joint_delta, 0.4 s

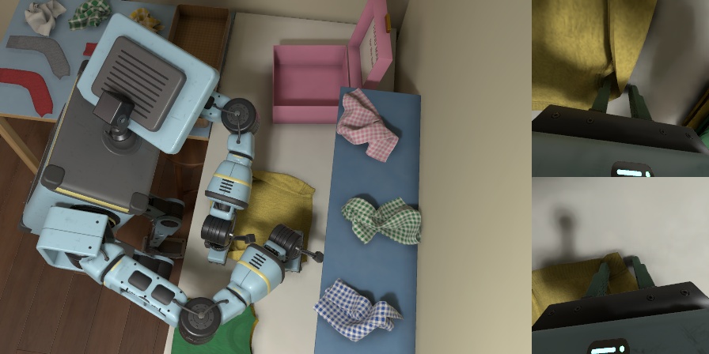R joints 112 29 -95 88 75 -71 63, 594 -121 796, 21 9 -97, -1 -100 -9, 41. L joints 122 -12 -108 90 91 -72 96, 371 -133 794, 1 1 -100, -8 -100 -1, 32. Torso joints 366. Base. Camera 578 -639 2399, -7 43 -90, 99 13 -1

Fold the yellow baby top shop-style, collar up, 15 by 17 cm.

R496491499494498503499488 L504504489505504511499490 T502 B500500500
